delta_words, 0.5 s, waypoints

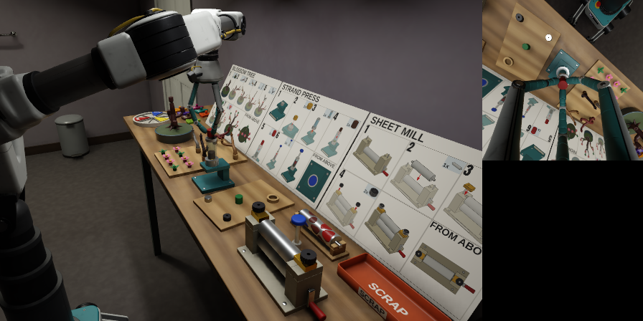R -92 349 974, 0 100 0, -56 0 83, 17, tips 0 -14 199, 13 7 199, -13 8 199. Base. Camera 533, 0 42 91, 100 0 0

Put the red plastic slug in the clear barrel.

R down 13 close 15t500510497i486492495m514492495 B500500500
